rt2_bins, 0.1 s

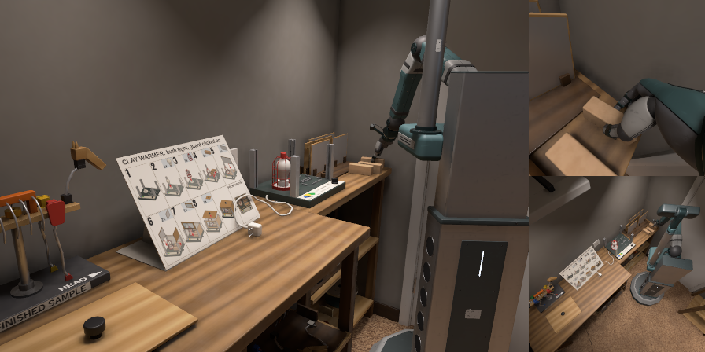R 650 160 41, 3 40 -92, 94 -32 -11, 18, tips 15 23 124, 15 67 125, 7 44 71. Base. Camera -1246 591 471, 96 5 -27, 6 -100 0

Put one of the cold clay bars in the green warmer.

0 125 129 140 127 128 131 249 128 128 128 128 128 128 128 128 128 128 128 128
